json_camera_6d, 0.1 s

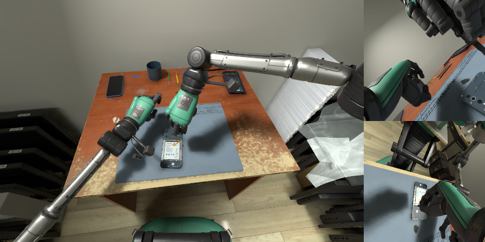R 6 26 501, -6 51 86, -43 76 -48, 0, tips 13 38 124, 21 48 122, 4 54 123, -9 33 67, -19 34 62. L -94 -58 588, 26 -20 94, -38 88 29, 10, tips 17 -29 107, 18 -65 108, 6 -43 74, -10 -40 66, -21 -40 60. Base. Head 0 44. Camera 1258, 0 -60 -80
{"right": {"position": [0.006, 0.026, 0.501], "rotation": [0.899, 0.404, -0.172, -0.434, 0.762, -0.480], "gripper": 0.000, "thumb": [0.013, 0.038, 0.124], "index": [0.021, 0.048, 0.122], "middle": [0.004, 0.054, 0.123], "ring": [-0.009, 0.033, 0.067], "little": [-0.019, 0.034, 0.062]}, "left": {"position": [-0.094, -0.058, 0.588], "rotation": [0.886, 0.439, -0.152, -0.384, 0.876, 0.292], "gripper": 0.010, "thumb": [0.017, -0.029, 0.107], "index": [0.018, -0.065, 0.108], "middle": [0.006, -0.043, 0.074], "ring": [-0.010, -0.040, 0.066], "little": [-0.021, -0.040, 0.060]}, "base": [0.000, 0.000, 0.000], "head": [0.003, 0.766]}

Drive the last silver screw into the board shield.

{"right": {"position": [0.005, 0.027, 0.501], "rotation": [0.831, 0.500, -0.245, -0.555, 0.707, -0.438], "gripper": 0.000, "thumb": [0.011, 0.046, 0.122], "index": [0.020, 0.047, 0.122], "middle": [0.005, 0.049, 0.120], "ring": [-0.009, 0.033, 0.067], "little": [-0.018, 0.034, 0.063]}, "left": {"position": [-0.094, -0.058, 0.588], "rotation": [0.886, 0.439, -0.152, -0.384, 0.876, 0.292], "gripper": 0.010, "thumb": [0.017, -0.028, 0.107], "index": [0.018, -0.065, 0.108], "middle": [0.006, -0.043, 0.074], "ring": [-0.010, -0.040, 0.065], "little": [-0.021, -0.040, 0.060]}, "base": [0.000, 0.000, 0.000], "head": [0.004, 0.766]}
